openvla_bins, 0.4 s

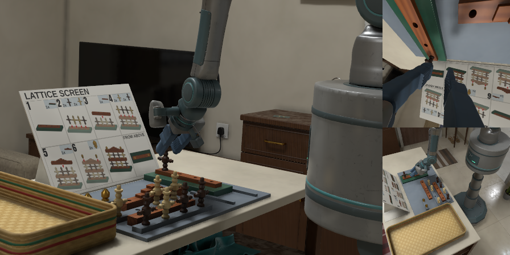R -79 58 1726, -42 58 70, -84 4 -54, 30. Base. Camera 1329, 5 -98 -17

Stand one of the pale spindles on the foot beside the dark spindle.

131 137 86 131 72 118 85 128 128 128
